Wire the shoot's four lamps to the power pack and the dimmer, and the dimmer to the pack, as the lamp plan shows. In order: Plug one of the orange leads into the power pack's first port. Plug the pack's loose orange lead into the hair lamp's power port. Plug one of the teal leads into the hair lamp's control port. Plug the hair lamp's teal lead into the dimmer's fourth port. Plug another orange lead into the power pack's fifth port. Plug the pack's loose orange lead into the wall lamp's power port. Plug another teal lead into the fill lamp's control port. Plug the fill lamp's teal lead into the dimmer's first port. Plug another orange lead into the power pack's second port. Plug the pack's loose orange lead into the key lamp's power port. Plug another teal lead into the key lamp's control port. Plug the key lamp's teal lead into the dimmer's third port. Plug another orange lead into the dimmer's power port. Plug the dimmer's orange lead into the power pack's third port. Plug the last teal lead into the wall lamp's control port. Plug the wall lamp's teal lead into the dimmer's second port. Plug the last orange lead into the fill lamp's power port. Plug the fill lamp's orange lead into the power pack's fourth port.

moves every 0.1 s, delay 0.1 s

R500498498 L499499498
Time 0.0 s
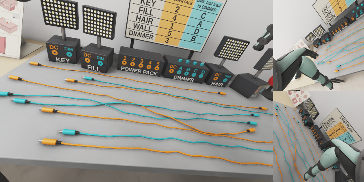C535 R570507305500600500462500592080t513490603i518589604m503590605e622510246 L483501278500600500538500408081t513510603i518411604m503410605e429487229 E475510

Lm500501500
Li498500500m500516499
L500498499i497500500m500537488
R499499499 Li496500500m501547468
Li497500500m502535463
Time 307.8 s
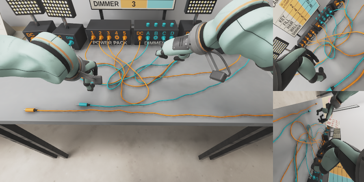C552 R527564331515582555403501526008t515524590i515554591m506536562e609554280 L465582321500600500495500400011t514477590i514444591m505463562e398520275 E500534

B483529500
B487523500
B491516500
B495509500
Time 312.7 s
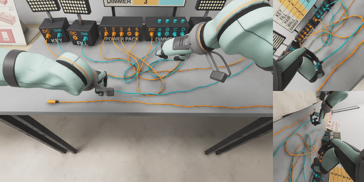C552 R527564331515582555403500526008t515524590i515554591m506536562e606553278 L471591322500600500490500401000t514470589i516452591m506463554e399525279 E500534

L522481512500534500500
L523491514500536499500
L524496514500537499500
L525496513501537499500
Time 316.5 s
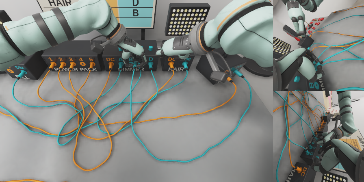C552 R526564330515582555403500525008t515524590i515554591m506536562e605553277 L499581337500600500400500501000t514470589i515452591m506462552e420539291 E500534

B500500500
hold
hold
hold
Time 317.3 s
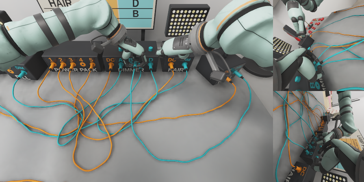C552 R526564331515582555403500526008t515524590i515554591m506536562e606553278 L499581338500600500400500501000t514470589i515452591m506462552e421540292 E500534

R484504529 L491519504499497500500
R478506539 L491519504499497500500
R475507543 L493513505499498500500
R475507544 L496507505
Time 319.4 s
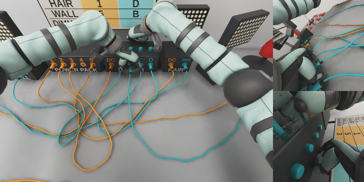C552 R502579378515582556403500526008t514525590i515554591m506537562e563558294 L495591343500600499400500495000t514470589i515452591m506462552e420547293 E500534

L500500504499499501500
L500499504499498501500
L501498504500497500500
L501498504500497500500
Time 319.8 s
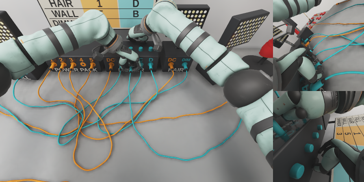C552 R502579378515582556403500526008t514525590i515554591m506537562e563558294 L495592345499600498400499494000t514470589i515452591m506462552e422547293 E500534

Rt501499502
Ri500500502 L500498501
hold
Ri500500501
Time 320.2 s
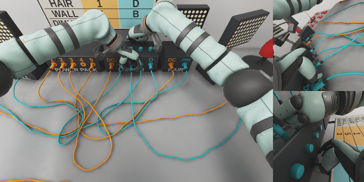C552 R502579378515582556403500526008t514525590i515554592m506537562e563558295 L495592346500600497400499491000t515470589i515452591m506462552e423547294 E500534

hold
L499499503
Rt502499501 L499499505
L499499506
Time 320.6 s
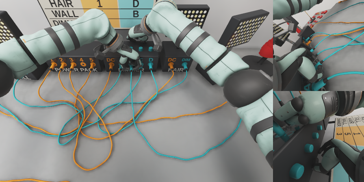C552 R502579378515582556403500526008t514525591i514554592m506537562e563558295 L495592347499600498400499491000t515470589i515452591m506462552e424547294 E500534

L499498506
L498498506
L498499507
Rt502498500 L498499509t501480489
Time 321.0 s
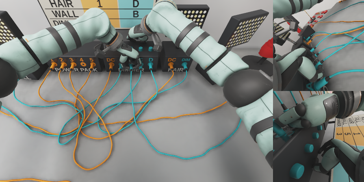C552 R502579378515582556403500526007t514525591i514554592m506537562e563558295 L495592348500600498400499492000t517470589i515453591m506462552e425547294 E500534

L497499509500499500500
L498499507t501479487i505520486
hold
Ri500499500
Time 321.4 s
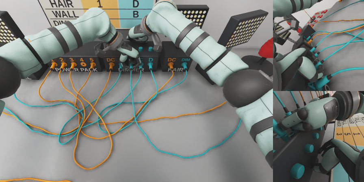C552 R502579379515582556403500526009t515524590i514555592m506537562e563558295 L495592350499600499400499492000t517470590i515453591m505462552e426548295 E500534

hold
R499504500t501497501i500502500 L498499505t501484491i504516490
R499499498500500500500 L499499501499499500500t500494497i501506497
R498494497t501496501i500503500 L499499498500500500500t500501500i500501500
R498493498 L499498497t500501500i500499500
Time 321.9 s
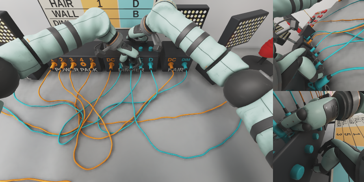C552 R502579378515582556403500526011t515522591i514556592m506537562e563558295 L495592349500600500400500492002t517471590i515452592m505462552e426547294 E500534

Rt499500500i500500499 Lt500501500i500499500
Ri500499500 Lt500502499i500498499
R501498497t499502499 Lt500504500i500496499
Lt500505500
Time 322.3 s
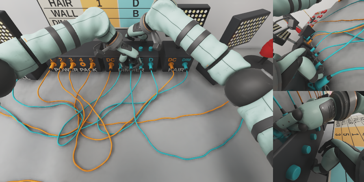C552 R501577377515582556403500526013t515521591i514557592m506537562e564557294 L495591348499600499400499492004t517473589i515450592m505462552e424547293 E500534

Lt500505501
Lt500505501
R500497498 L499498498t500506501i499499501
R500490496 L499492496
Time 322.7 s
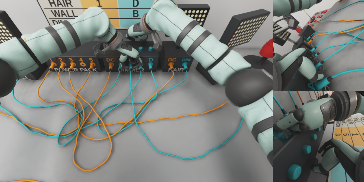C552 R502578377515582556403500526011t515522590i514556592m506537562e564557294 L495591348499600499400499492007t517474589i515448591m505462552e425547293 E500534

R499482492 L499484493
R499472485501501500500 L500477482e489486497
R499464478500502500500 L500475470500502500500t499497500i500499500m500501504e482483494
R499459472500502500500 L500478458500510499500m500501507e482489494
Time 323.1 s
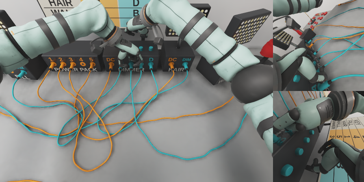C552 R502568372515581556404500527011t515522590i514556592m506537562e566554294 L495584342499600500400499492012t517479590i515447592m505462552e421542292 E500534

R498456467500503500500t500502500i500498500 L501485450500520499500t498498501i500497500m500501507
R498455465499503500500i501497499 L505493450499528500500m500500505
R498455466499503500500t500508497i501492496m500500498 L511499453499533500500m500500504
R498455466499503500500t500501499i500498499m499500500 L520502455499535500500
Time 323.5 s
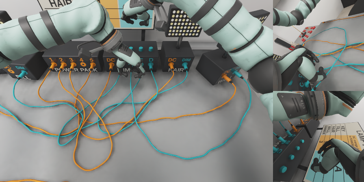C552 R501550359518581556405499531008t515524590i515554591m506537562e571546294 L496579323500600501403500525010t515477591i515444592m505464560e414539290 E500534

R498455466499503500500t501505498i501495498m500500499 L528502454499536500500
R499457467499503500500t500497502i499504502m500500501 L534501454499536500500
R498462470499503500500m500500501 L536501455499535500500e546502510
R499473479 L538501457500533500500
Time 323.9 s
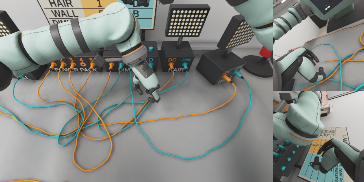C552 R500531344520582554406499535005t515527590i515552590m505536561e572532293 L509580303500600500430500571010t515477591i515444592m505464562e426543293 E500534

R499483487500501499500 L540500460500531500500
R500491493 L542501463500529500500
L543501465500526500500
L543500467500524500500
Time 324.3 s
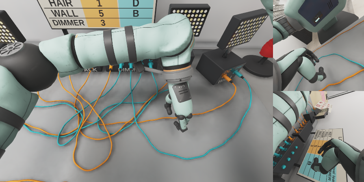C552 R499525339522582554407500537008t515524591i515555591m505536562e571526292 L527581286500600500470500595010t515477591i515444592m505464562e449542295 E500534

L540500471500521499500
L532500478500516499500e544505483
L521499485501510499500e531509486
L510499492501505499500e515508492
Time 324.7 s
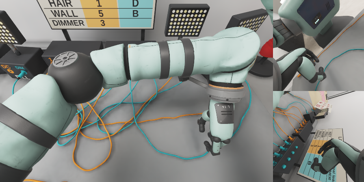C552 R499525340521582554407500537008t515524591i515555591m505536562e571526292 L543582275500600500499500600010t515477591i515444592m505464562e473543289 E500534

hold
hold
hold
R499498499
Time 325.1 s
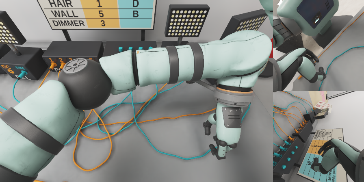C552 R499525340521582554407500537008t515524591i515555591m505536562e571526292 L545582274500600500502500600010t515477591i515444592m505464562e477544287 E500534

hold
B499497500
B494489500
B489477500
R505497495500500501500 B484465501
